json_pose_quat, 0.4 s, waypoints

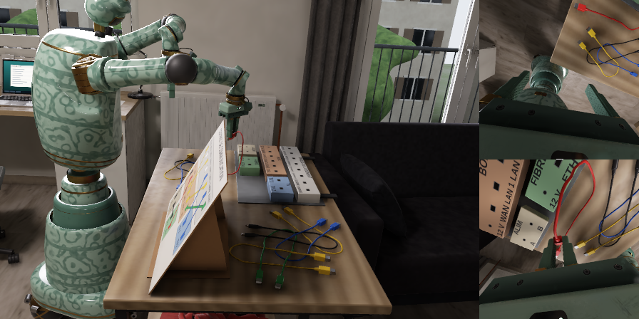R 560 -191 114, -3 6 -100, -83 -56 -1, 14. L 346 -50 240, 0 0 -100, 0 -100 0, 110. Base. Camera 255 -1636 582, 21 91 -36, 98 -21 6
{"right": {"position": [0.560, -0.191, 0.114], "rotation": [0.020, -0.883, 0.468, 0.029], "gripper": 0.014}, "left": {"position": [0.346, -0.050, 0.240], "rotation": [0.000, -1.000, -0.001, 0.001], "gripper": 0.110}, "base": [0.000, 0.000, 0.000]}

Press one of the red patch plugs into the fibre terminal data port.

{"right": {"position": [0.573, -0.239, 0.119], "rotation": [-0.031, -0.940, 0.321, -0.113], "gripper": 0.000}, "left": {"position": [0.345, -0.050, 0.240]}}
